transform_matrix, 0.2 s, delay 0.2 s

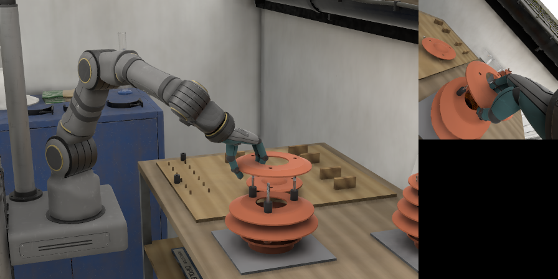R 394 -368 180, 15 6 -99, 98 9 15, 22, tips 12 21 103, 20 59 104, 5 52 104. Base. Camera -35 -1578 628, 26 92 -28, 96 -28 -1
matrix: -0.095 0.984 0.149 0.394 0.994 0.088 0.058 -0.368 0.044 0.154 -0.987 0.180; gripper: 0.022; thumb: 0.012 0.021 0.103; index: 0.020 0.059 0.104; middle: 0.005 0.052 0.104
base: 0.000 0.000 0.000

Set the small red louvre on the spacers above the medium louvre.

matrix: -0.094 0.984 0.152 0.392 0.995 0.087 0.056 -0.371 0.042 0.156 -0.987 0.169; gripper: 0.008; thumb: 0.014 0.037 0.099; index: 0.019 0.050 0.103; middle: 0.005 0.046 0.102
